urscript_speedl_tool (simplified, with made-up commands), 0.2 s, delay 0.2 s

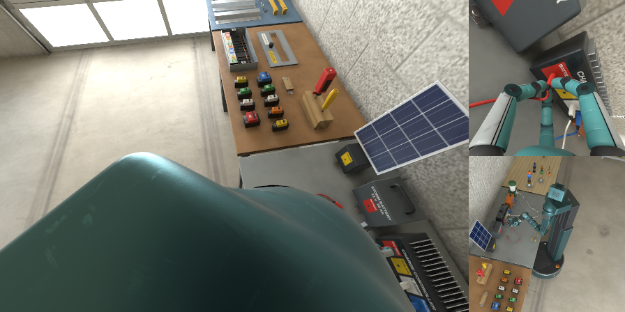R 493 669 -32, 88 47 10, 33 -44 -83, 6, tips 0 -9 151, 15 9 152, -7 4 151. Base. Head 41 64. Camera 720, 0 90 44, 100 0 0

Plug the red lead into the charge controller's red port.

speedl(in_tool([0.000, 0.000, 0.000, 0.00, 0.00, 0.00]), a=5)
rq_move(209)
set_thumb([0.000, 0.000, 0.000])
set_index([0.000, 0.000, 0.000])
set_middle([0.000, 0.000, 0.000])
set_base([0.000, 0.000, 0.00])
set_head([0.00, 0.00])
